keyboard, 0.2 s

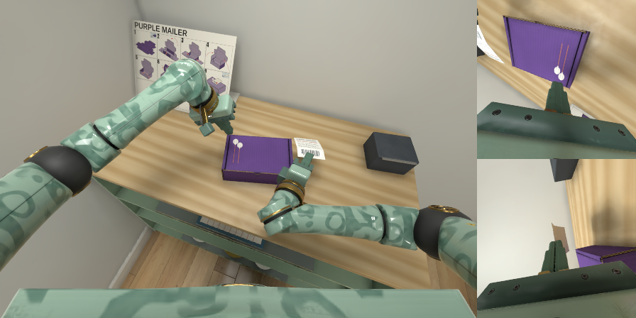R 195 469 330, 52 13 84, -3 99 -14, 0. L -29 451 420, 39 91 15, -92 37 16, 0. Base. Head 0 55. Camera 1400, 0 82 57, 100 0 0

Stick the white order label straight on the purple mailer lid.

R> a45 w3 k1 q1 x1
